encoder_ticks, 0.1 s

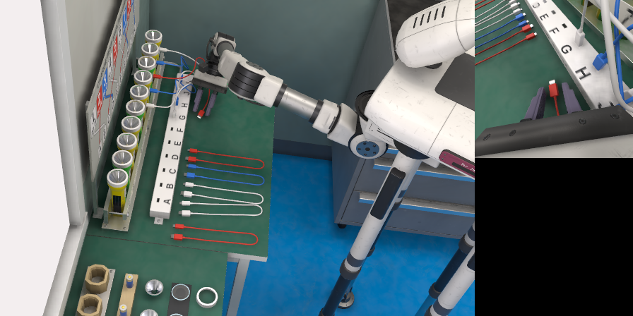R joints -20 103 119 82 87 104 22, 773 -3 796, -15 65 -74, 97 22 0, 32. Torso joints 561. Base. Camera 24 1297 2285, 28 -60 -75, -84 -53 12
1815,3223,3402,2976,3037,3226,2300,32,561,0,0,2048

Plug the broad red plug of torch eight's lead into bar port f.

1815,3223,3402,2976,3037,3226,2300,0,561,0,0,2048
